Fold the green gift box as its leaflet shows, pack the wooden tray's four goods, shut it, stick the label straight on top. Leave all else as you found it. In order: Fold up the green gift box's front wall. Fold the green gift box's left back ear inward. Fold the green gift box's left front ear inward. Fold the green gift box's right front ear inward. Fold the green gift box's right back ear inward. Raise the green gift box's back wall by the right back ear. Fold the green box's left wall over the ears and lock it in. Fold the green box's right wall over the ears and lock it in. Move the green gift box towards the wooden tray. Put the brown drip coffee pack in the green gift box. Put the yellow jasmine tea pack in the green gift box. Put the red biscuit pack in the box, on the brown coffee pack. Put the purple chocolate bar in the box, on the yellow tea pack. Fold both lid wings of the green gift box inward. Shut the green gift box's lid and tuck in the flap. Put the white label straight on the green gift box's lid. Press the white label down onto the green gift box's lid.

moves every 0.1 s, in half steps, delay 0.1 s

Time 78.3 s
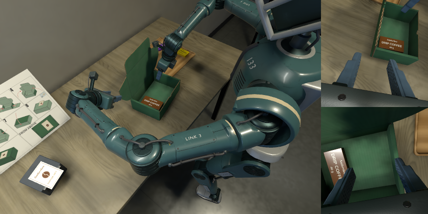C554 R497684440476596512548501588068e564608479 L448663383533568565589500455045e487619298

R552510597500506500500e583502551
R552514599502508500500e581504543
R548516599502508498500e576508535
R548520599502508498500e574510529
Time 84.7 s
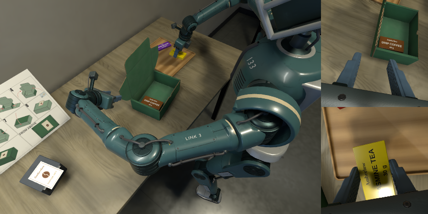C554 R519693485478597513554501584049e599612496 L448663383533568565589500455045e487619298

R466468404498494500500e439482482
R464472404498494500500e435482478
R462478401498494500500
R458484403500494500500
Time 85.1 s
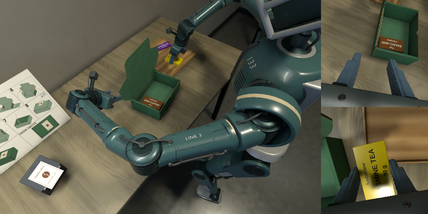C554 R512687464477597511550502587049e587608493 L448663383533568565589500455045e487618298

R452490405500494498500
R448502406e413500448
R446512410500496500500e415506443
R447520420e424514441
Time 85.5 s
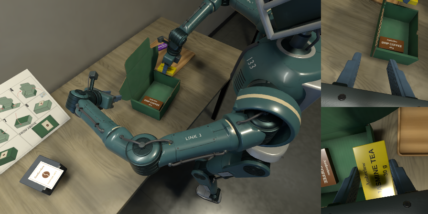C554 R501685444477597511547501588049e570608484 L448663383533568565589500455045e487618298

R448526431502496500500
R461522451
R481512477500498502500
hold
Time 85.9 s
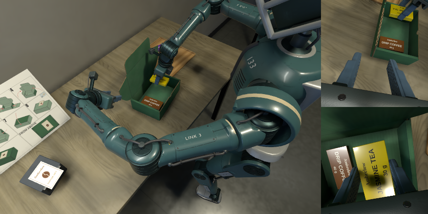C554 R492690432478597512545500589049e556611472 L448663383533568565589500455045e487618298

hold
hold
R500528500
R500556500
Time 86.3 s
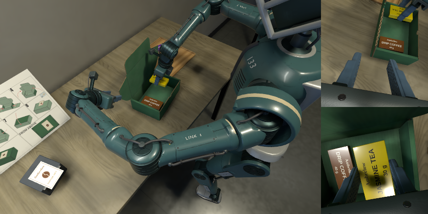C554 R492690432476597511545500589049e556612472 L448663383533568565589500455045e487618298

R500572498
R500566498e493534490
R502558498e491528487
R500548500
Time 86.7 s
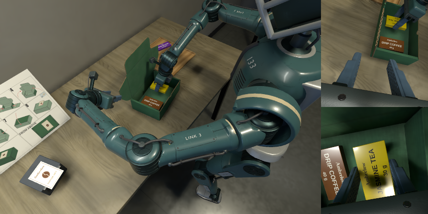C554 R492705432477597512545500589049e555619470 L448663383533568565589500455045e487618298

R500540500
R500534500500500500513
R500518500
hold
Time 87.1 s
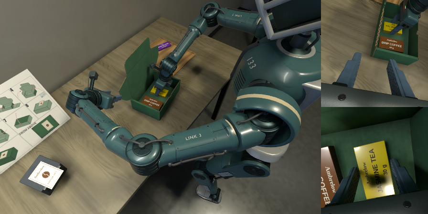C554 R492713432477597512545500589058e554624469 L448663383533568565589500455045e487618298

hold
hold
R500500500
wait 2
R500452500 L499484460500500502500
R500406502e507442516 L499468420
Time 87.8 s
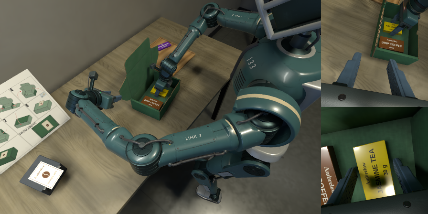C554 R492713432477597512545500589062e554625468 L448663383533568565589500455045e487618298

R502382506e513428523 L510462408
R511390511500502498500e519434521 L521470427
R532412538 L517482459
R552440563502502498505 L507494486
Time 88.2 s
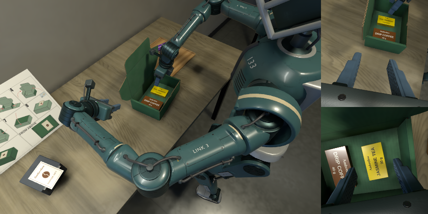C554 R493689433477597512546500589062e557612473 L450656366532568566589501455045e491615285

R567470582
R573490585500500500500e590484562
R581500583
R580498571500498500500
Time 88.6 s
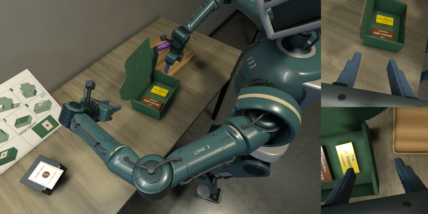C554 R508683450477597512546500589067e572606485 L450656366533568565589500455045e492615283

R553498543
R521498517
hold
hold
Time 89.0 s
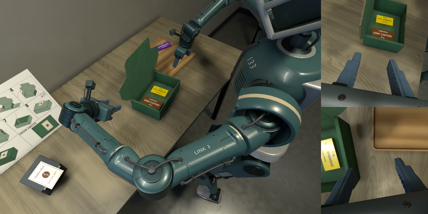C554 R517683458477597512545500589067e587606492 L450656366532568565589501455045e492616283

hold
hold
hold
L500500502
hold
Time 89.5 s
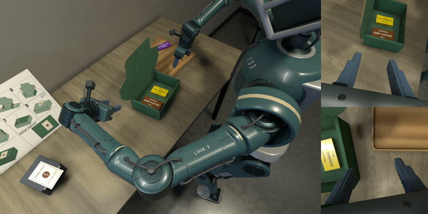C554 R517683457477597512545500589067e586606492 L450656366533568565589500455045e492616283

hold
hold
B499499502
B497497510
R500500500 B494493521
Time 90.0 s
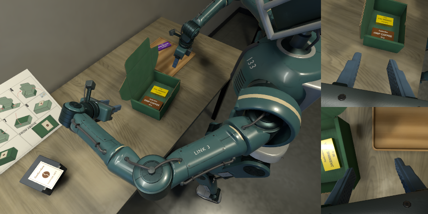C554 R517683457477597512545500589067e586606492 L451656365532568565590500455045e492616283

B491489532
B488485543
B485482552
B483479561
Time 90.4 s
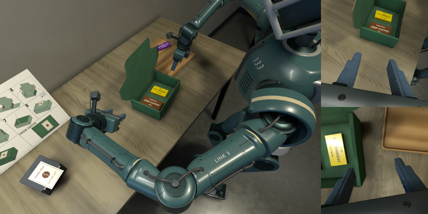C554 R513683451476597509536500593067e580606493 L457656353525568568594500465045e505616277

B481476568
B480474574
B479473578
B478471581
